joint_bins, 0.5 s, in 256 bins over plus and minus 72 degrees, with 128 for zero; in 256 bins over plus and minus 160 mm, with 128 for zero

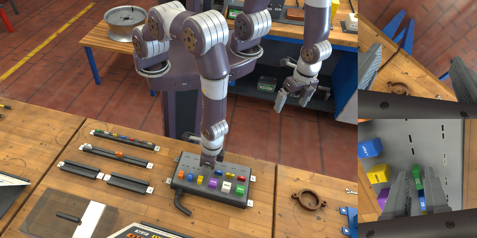R joints -17 46 18 106 0 9 -39, 397 -83 71, 1 0 -100, -83 55 0, 22. L joints 14 1 35 120 0 24 -14, 318 253 216, 0 0 -100, 0 100 0, 94. Torso joints 834. Base. Camera 816 -320 855, -64 20 -74, 29 96 0

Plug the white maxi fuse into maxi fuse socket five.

145 114 135 148 129 115 110 76 128 128 128 128 128 128 128 255 128 128 128 128
